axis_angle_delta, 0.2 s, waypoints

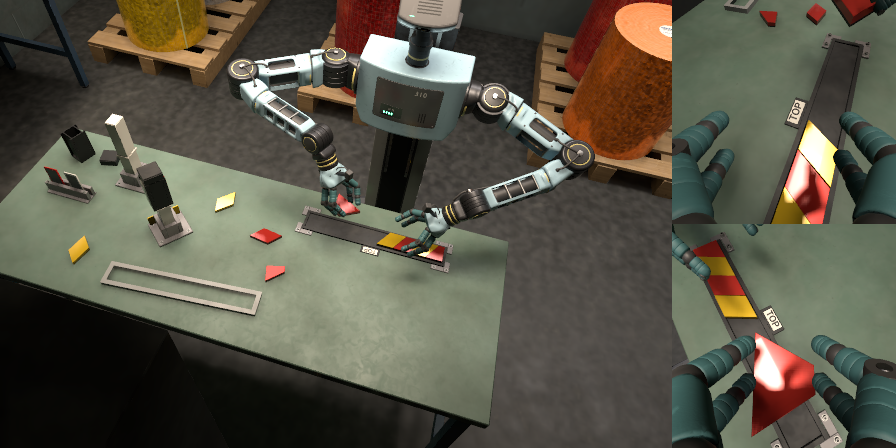R 407 -91 158, 27 50 -82, 88 -47 0, 44, tips 19 -31 131, 19 30 131, -19 32 131, -19 -32 131. L 419 99 110, 29 -73 -62, -93 -37 0, 90, tips 19 53 131, 19 -53 131, -19 -53 131, -19 53 131. Base. Camera 1304 90 1297, -58 -13 -80, -29 96 5

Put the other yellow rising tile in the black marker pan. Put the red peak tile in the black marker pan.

right position: -2.5 9.1 -8.1; rotation: 0.00 -0.01 1.00 25.2; gripper: 4.5; thumb: 0.0 0.0 -0.1; index: 0.0 0.0 -0.1; middle: 0.0 -3.9 -1.5; ring: 0.0 3.9 -1.5
left position: 2.4 3.0 1.4; rotation: -0.05 -0.02 1.00 13.5; gripper: 9.0; thumb: 0.0 0.0 0.0; index: 0.0 0.0 0.0; middle: 0.0 0.0 0.0; ring: 0.0 0.0 0.0
base: -0.1 0.0 0.1
